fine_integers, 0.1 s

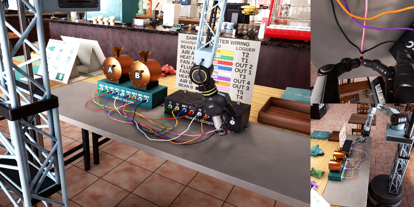R 560 -420 81, 30 -33 -90, 93 32 19, 4, tips 0 -16 159, 30 106 171, 0 11 161, -30 95 176. Base. Camera -430 -820 586, 73 58 -36, 62 -78 3
56041,-42012,8061,16010,21572,-1222,353,0,-1616,15905,3034,10648,17132,0,1067,16126,-3034,9461,17627,0,0,0

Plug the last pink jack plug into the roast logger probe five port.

57151,-41307,9058,13273,22910,515,0,0,-26,14879,3034,10773,17056,0,-1423,14403,-3034,9416,17583,-2,-1,-3
